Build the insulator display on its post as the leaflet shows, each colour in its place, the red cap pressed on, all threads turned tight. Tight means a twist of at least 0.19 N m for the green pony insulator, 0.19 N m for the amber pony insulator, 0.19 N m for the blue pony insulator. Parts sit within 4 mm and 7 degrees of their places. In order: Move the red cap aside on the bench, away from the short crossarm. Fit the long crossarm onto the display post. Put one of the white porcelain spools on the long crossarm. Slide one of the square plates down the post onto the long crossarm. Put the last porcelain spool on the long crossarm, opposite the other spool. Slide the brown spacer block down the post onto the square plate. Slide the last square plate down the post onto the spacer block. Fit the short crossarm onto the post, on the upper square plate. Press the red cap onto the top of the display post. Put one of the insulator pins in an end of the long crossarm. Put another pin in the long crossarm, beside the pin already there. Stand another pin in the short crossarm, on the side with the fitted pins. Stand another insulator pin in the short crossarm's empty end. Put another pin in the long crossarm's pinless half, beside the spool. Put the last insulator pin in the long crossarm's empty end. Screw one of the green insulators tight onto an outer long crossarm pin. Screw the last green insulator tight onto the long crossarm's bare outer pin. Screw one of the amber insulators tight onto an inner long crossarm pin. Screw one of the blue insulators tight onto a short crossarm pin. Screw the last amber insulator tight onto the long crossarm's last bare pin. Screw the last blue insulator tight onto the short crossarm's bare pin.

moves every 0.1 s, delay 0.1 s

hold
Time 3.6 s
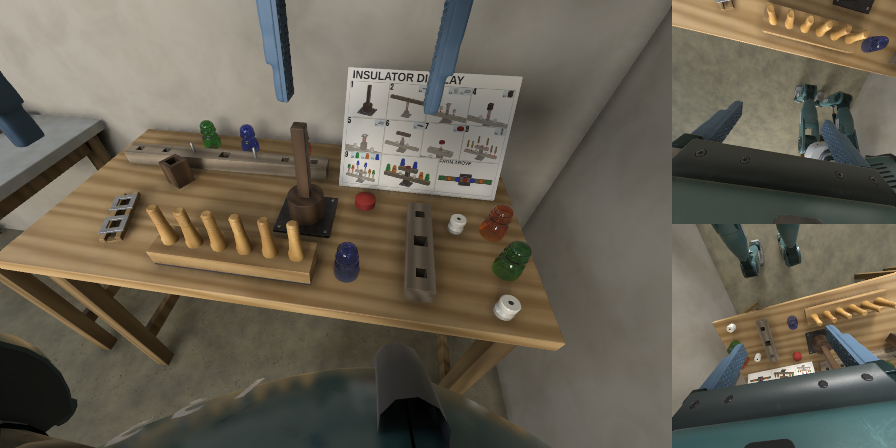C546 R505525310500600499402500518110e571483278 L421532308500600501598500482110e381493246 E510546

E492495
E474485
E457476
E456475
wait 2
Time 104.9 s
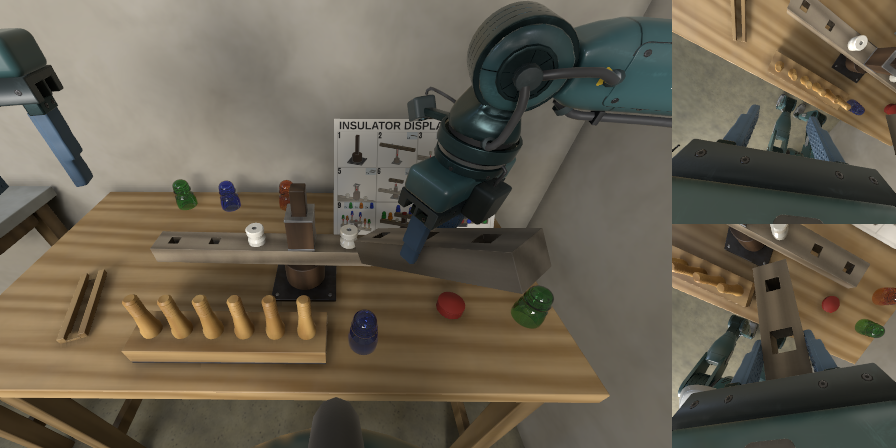C540 R529562317491599508579502562054e605515290 L425541314500600500597500525066e376517266 E500540

R486458528495475512500e487502511
R485472537500478515500e488507512
R484484542504481517500e490511512
R486494539507485516500
R488499536509489513500
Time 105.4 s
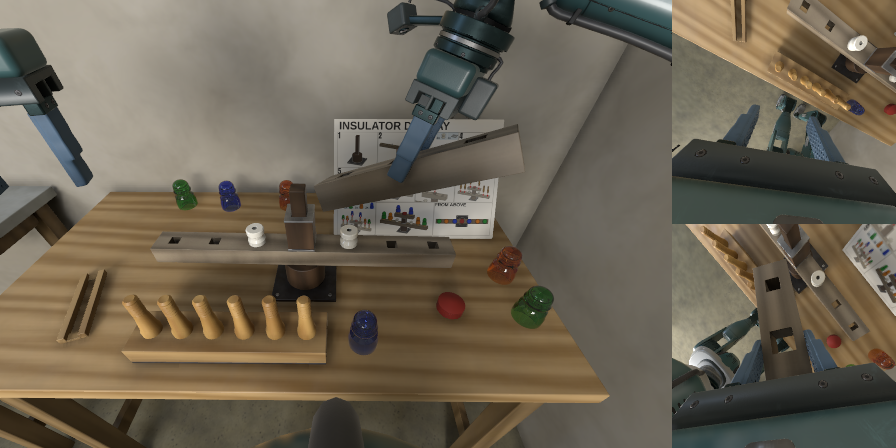C540 R521546334466594496545520587054e599516295 L425541314500600500597500525066e376517266 E500540

R486503536510491513500
R482505540511490515500
R477508542512489516500
R471509540513488515500
R458511532512487513500
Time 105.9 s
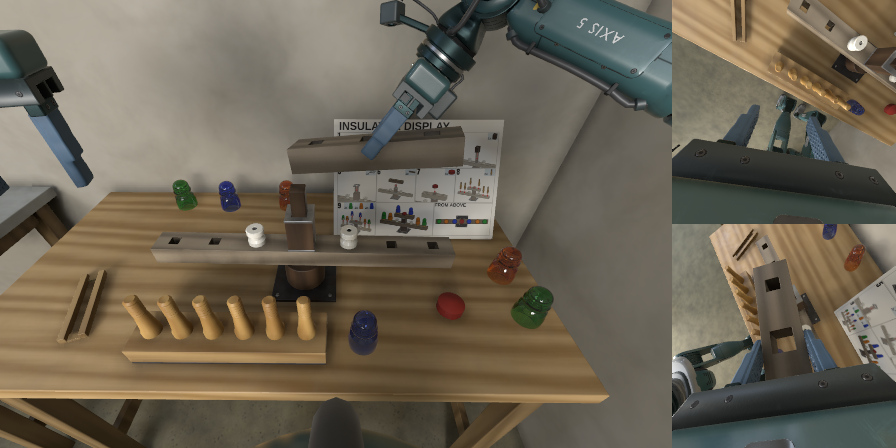C540 R512549354443582503523512597054e594525300 L425541314500600500597500525066e375517266 E500540

R446514522511487510500
R439516510507489507500
R442517500504491504500
R461521496502494502500
R482524497
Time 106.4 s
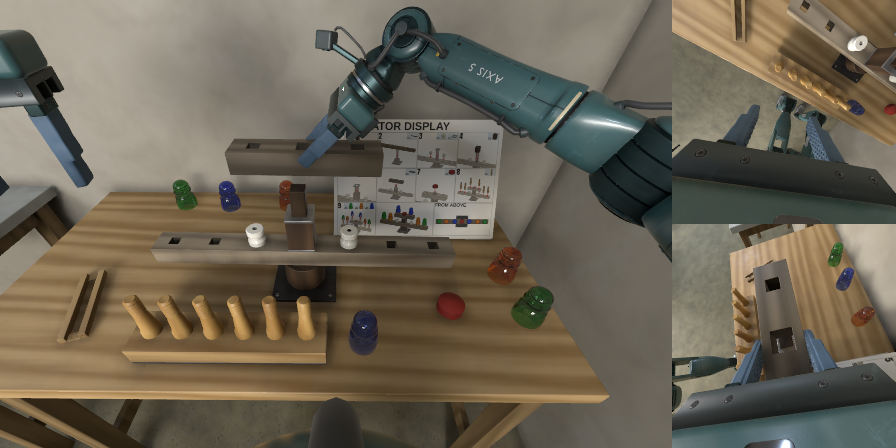C540 R485557361432573500502501600054e576534309 L425541314500600500597500525066e376517266 E500540

R496516499
R499506499
hold
hold
R500503499501500500500
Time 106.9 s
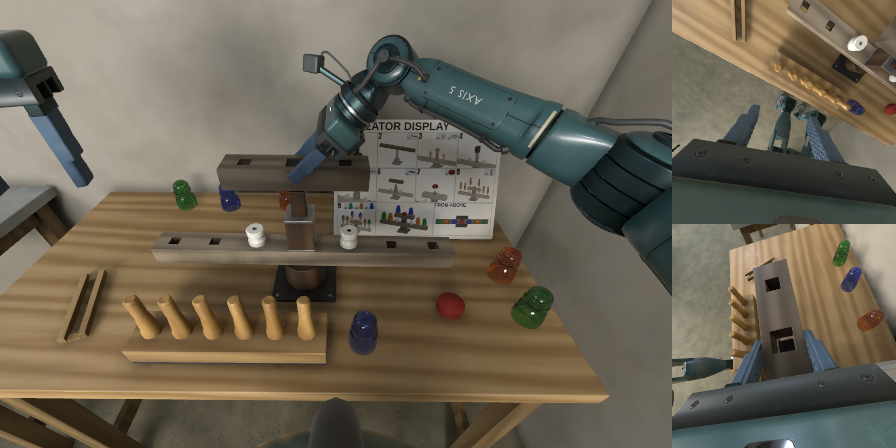C540 R483563361432573500501501600054e573538310 L425541314500600500597500525066e376517266 E500540

R500507497502500500500
R500509497
R500508499
R500507500
R500506499
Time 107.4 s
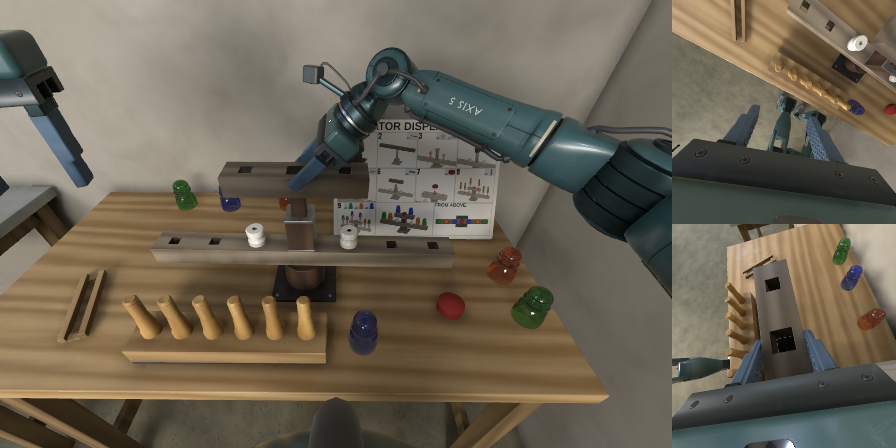C540 R483566360432573502501499600054e575539309 L425541314500600500597500525066e376517266 E500540

R500503499
hold
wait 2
R500506499
R500514499
R500524499
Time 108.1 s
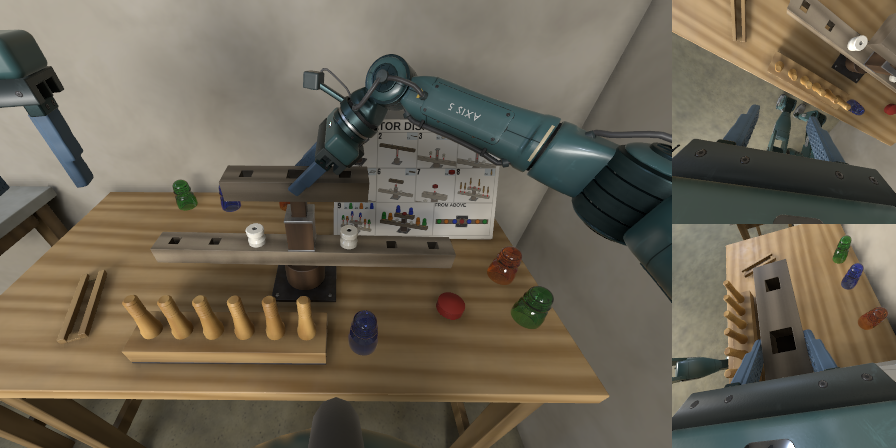C540 R483568360432573502501498600054e575541309 L425541314500600500597500525066e376517266 E500540

R500528499e502511499
R500524499
R500518499
hold
R500505499
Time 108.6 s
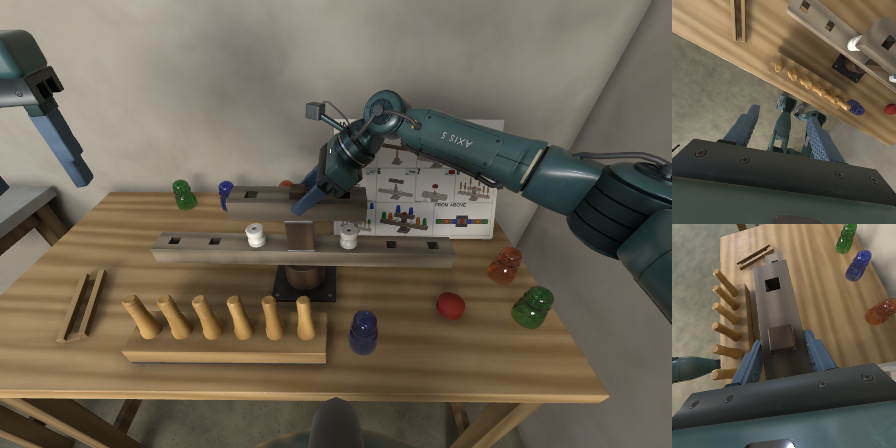C540 R483579360432573502501499600054e575545309 L425541314500600500597500525066e376517266 E500540

hold
hold
R500503499
R500501499
R500500499
hold
hold
R500501499500500500512
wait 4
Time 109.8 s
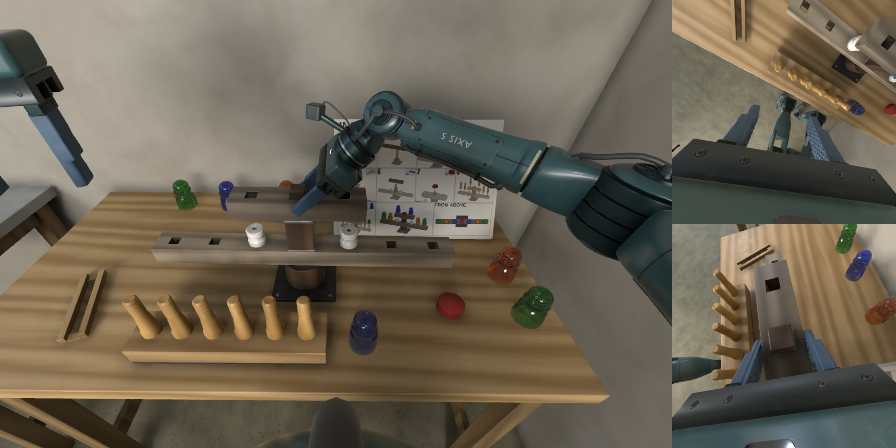C540 R483579360432573502502499600054e575545309 L425541314500600500597500525066e376517266 E500540

hold
hold
hold
R500492500
R500477500
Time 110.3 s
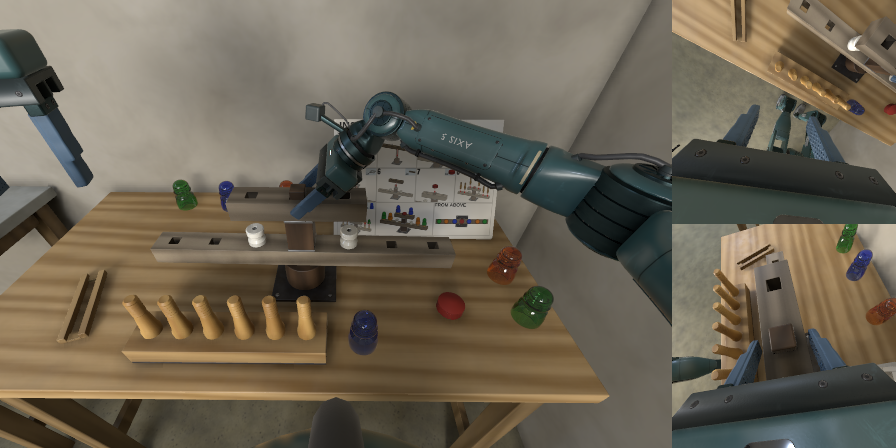C540 R483579360432573502501499600066e575545309 L425541314500600500597500525066e376517266 E500540

R506468491500501499500
R516469475499502497500
R528478461498504495500
R538490453498505494500
R547499454497506493500
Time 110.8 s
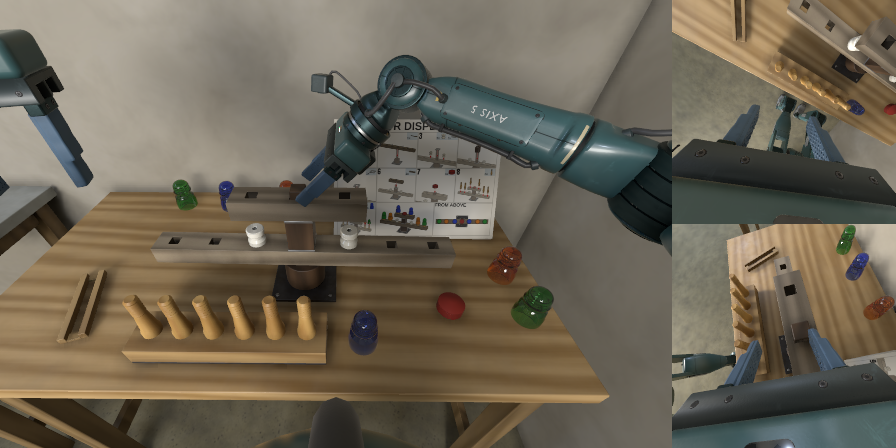C540 R489567351435576503505500600066e584538307 L425541314500600500597500525066e376517266 E500540

R554502461497506493500
R553501471497506493500
R547502480497505495500e535494472
R543504487498504495500
R547510490498505494500
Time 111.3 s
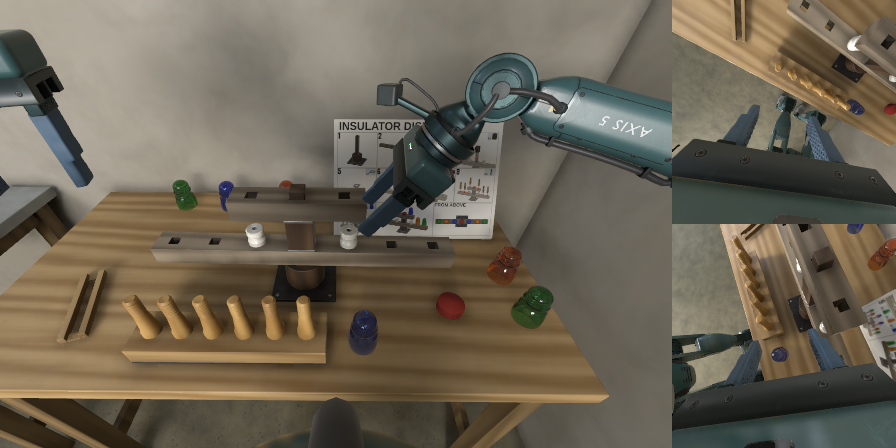C540 R514566334444583507516503599066e608534292 L425541314500600500597500525066e375517266 E500540

R552520493498506493500
R554532498498507493500
R550544503498507493500
R544552508498508493500
R538556512499508493500
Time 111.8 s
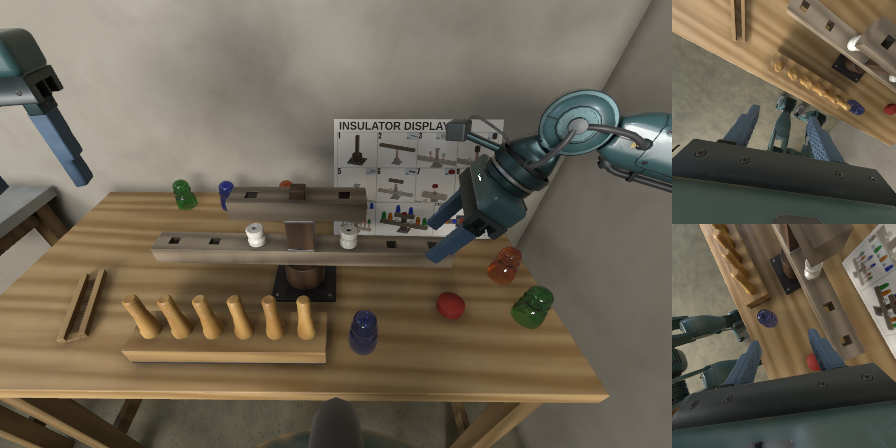C540 R539579331454588510527503596066e621538278 L425541314500600500597500525066e376517266 E500540

R534558515499508493500e504511494
R531558514500507493500
R529556514500506494500
R522549510500505496500
R512539506
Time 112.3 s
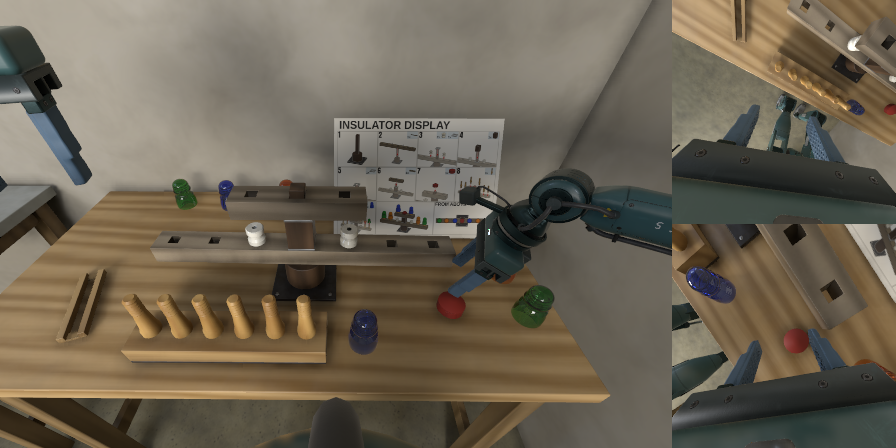C540 R557608338466593513539501592066e623544274 L425541314500600500597500525066e376516266 E500540

R504525502500501499500
hold
R499502500
hold
hold
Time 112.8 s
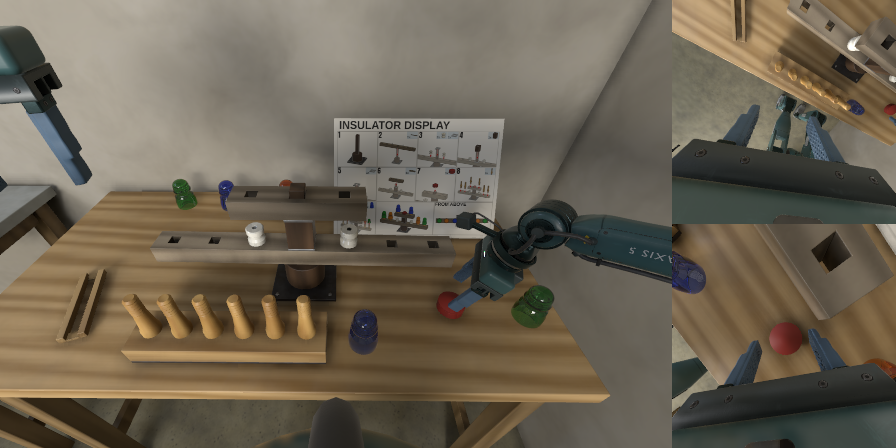C540 R560619339469594514542500591066e622548275 L425541314500600500597500525066e376516266 E500540

hold
R500513500
R501525500
R501528500
R500521500501500500500
R500512500
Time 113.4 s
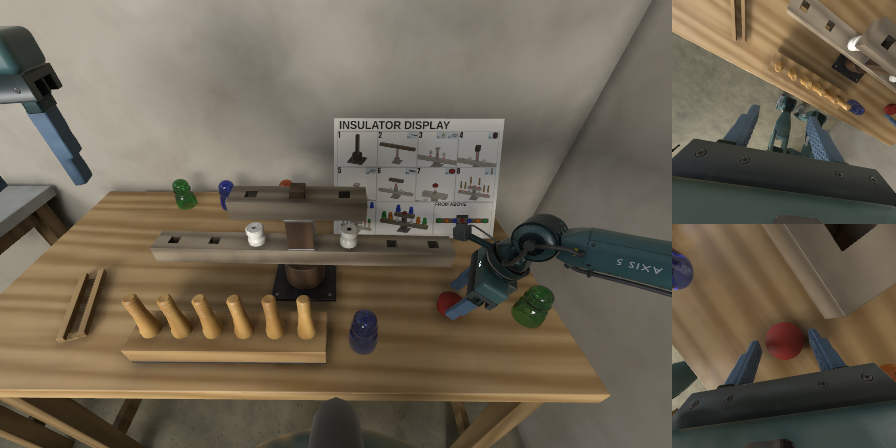C540 R560627339469594514542501591066e621551276 L425541314500600500597500525066e376516266 E500540

hold
hold
R500500500500501500460
R500500500500501500460
R500500500500500500460
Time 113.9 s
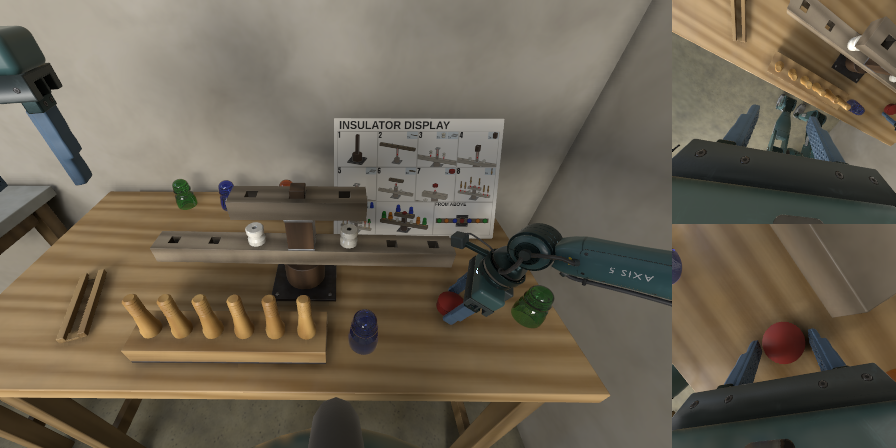C540 R560630339469594515542500591064e621552276 L425541314500600500597500525066e376516266 E500540

R500500500500499500460
R500500500500500500490
R500500500500500500490
R500500500500500500490
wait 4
R499485500
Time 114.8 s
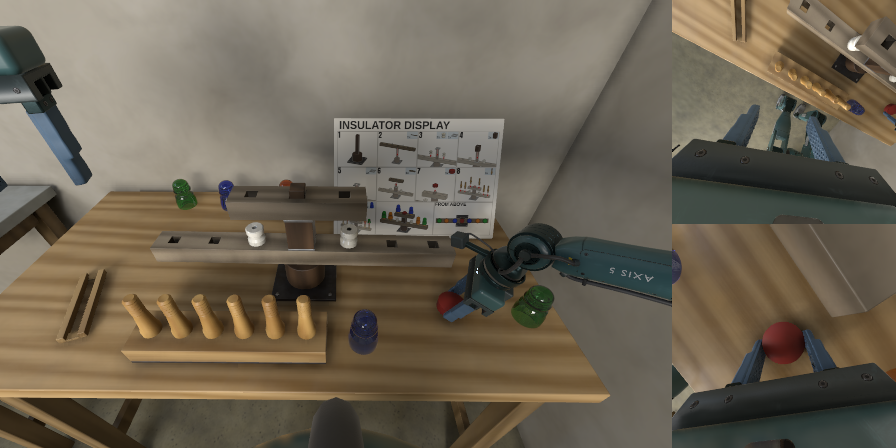C540 R560630339469594515542500591053e621552276 L425541314500600500597500525066e376516266 E500540

R498469499
R491453496500498499500e504481498
R484445492499496499500e502478501
R479440490500494500500
R477440488499494500500
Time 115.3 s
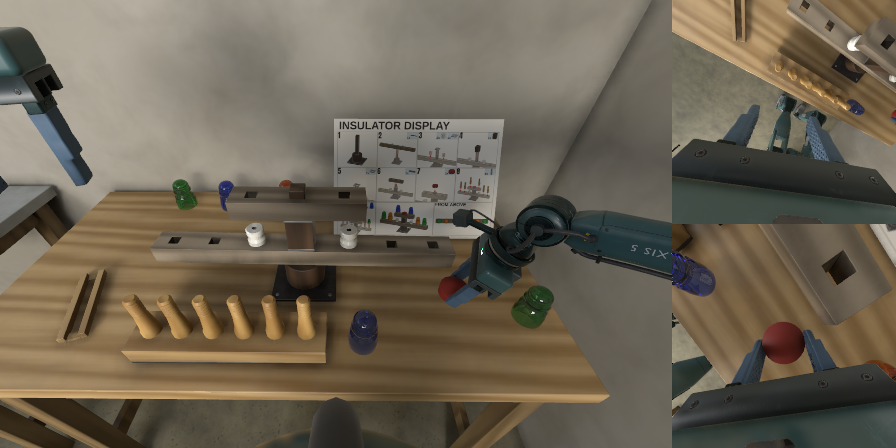C540 R557613338469594514540499592053e622546275 L425541314500600500597500525066e376516266 E500540

R475440488499494500500
R474441488499494500500
R472442489500493500500
R468444491500493500500e484476519
R461449495500493500500e477474525
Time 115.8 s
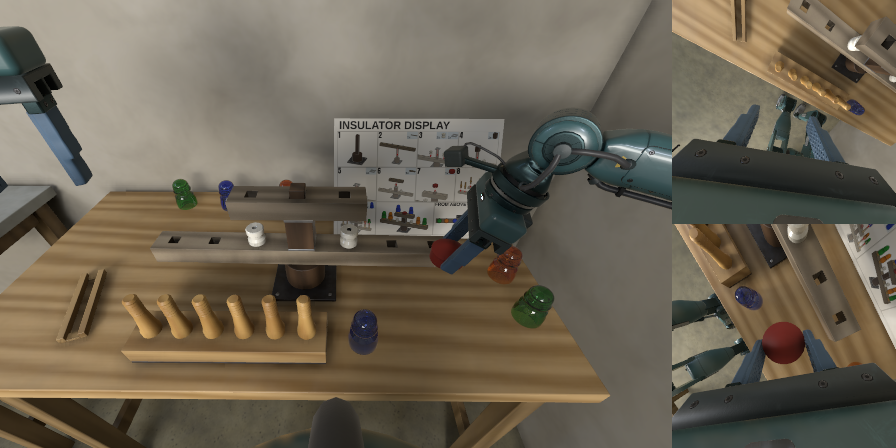C540 R544582331468594510529500596053e620536279 L425541314500600500597500525066e376516266 E500540

R455455499500493500500
R451467503500493500500
R451479508500494500500
R456490510500495500500
R460496512500496501500
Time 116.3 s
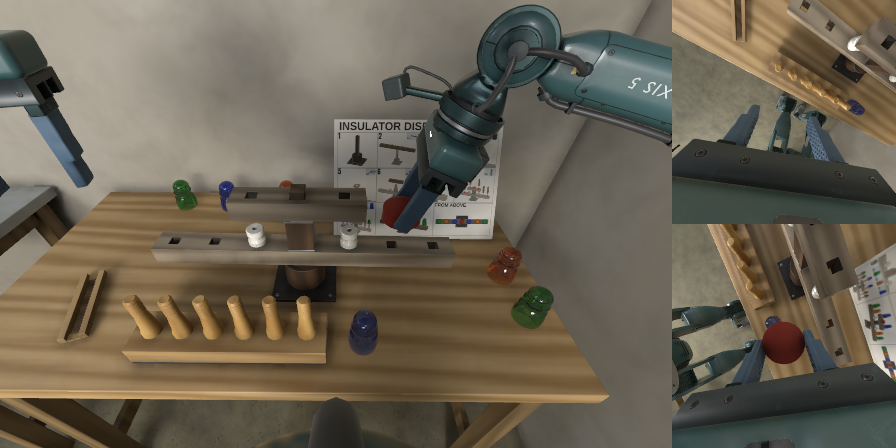C540 R521562332468594506517500598053e604526294 L425541314500600500597500525066e376517266 E500540

R457500517500496501500
R450501525501495501500
R448501534501494500500
R452500542501494500500
R460501546501495501500
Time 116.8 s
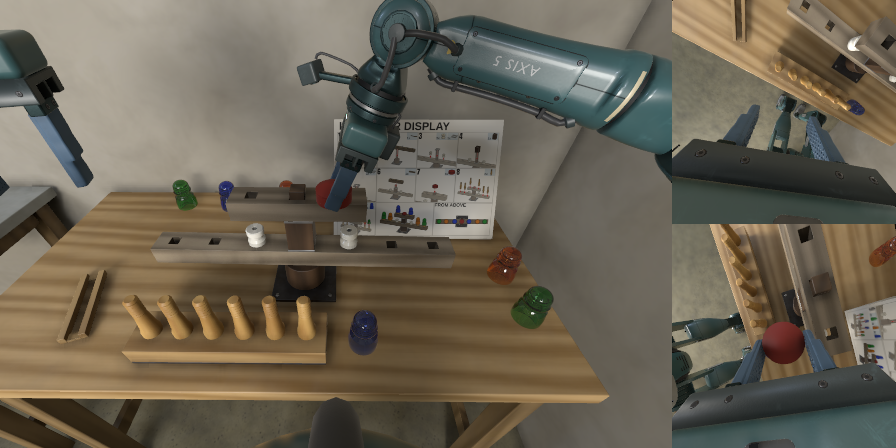C540 R497562343467594503508500600053e580525306 L425541314500600500597500525066e376517266 E500540

R468503545501495501500
R480511532
R491519516
R499516506501500500500
R501507502
